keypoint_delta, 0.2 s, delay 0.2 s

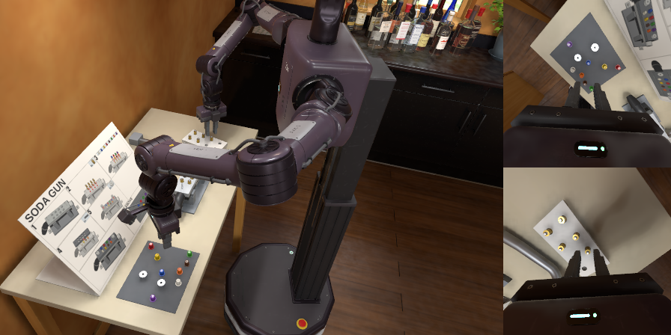R -87 893 1229, 0 100 0, 85 0 53, 24. L -159 795 602, 0 100 0, -53 0 85, 25. Base. Camera 1812, 6 66 75, 100 -9 0

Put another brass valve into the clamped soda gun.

R500511500 B500500500
